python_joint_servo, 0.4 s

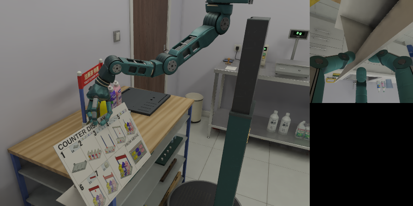R joints -59 54 50 -11 -70 -105, 383 593 259, -24 50 -83, -96 1 28, 25, tips 0 -21 152, 18 10 152, -19 11 153. Torso joints 834. Base. Camera -186 1234 718, 40 -82 -41, -90 -44 2
arm.servo_j([-1.025, 0.937, 0.867, -0.187, -1.217, -1.836])
arm.gripper.move(0.025)
arm.move_thumb(0.000, -0.021, 0.152)
arm.move_index(0.018, 0.010, 0.152)
arm.move_middle(-0.019, 0.011, 0.153)
torso.move(0.834)
base.move(0.000, 0.000, 0.000)

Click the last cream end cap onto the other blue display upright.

arm.servo_j([-1.025, 0.935, 0.871, -0.187, -1.220, -1.836])
arm.gripper.move(0.011)
arm.move_thumb(0.000, -0.012, 0.153)
arm.move_index(0.012, 0.007, 0.153)
arm.move_middle(-0.011, 0.006, 0.153)
